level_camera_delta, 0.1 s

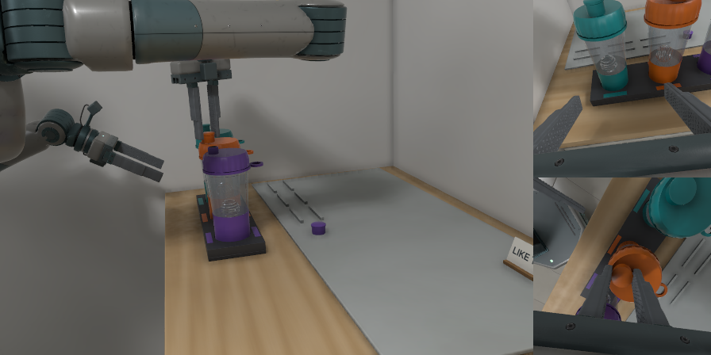R -151 196 1148, -1 100 0, 82 0 57, 31. L -296 295 1235, 85 50 16, 18 0 -98, 128. Base. Camera 427, -2 26 96, 100 7 0

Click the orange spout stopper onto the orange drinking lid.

R500515500500500500490 L500500500500500500500 B500500500
